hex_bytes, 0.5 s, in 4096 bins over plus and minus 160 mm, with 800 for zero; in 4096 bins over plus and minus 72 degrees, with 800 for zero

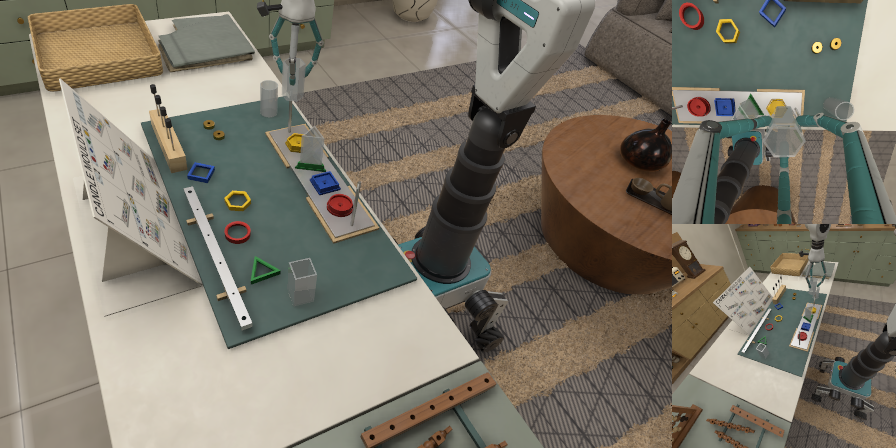R -34 659 1098, -1 100 0, 4 0 100, 41, tips 0 -27 199, 23 14 200, -23 14 200. Base. Camera 1664, 7 73 68, 99 -10 0

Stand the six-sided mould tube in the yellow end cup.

708777D1E80B7F282FD93800800800800800800800800800800800800
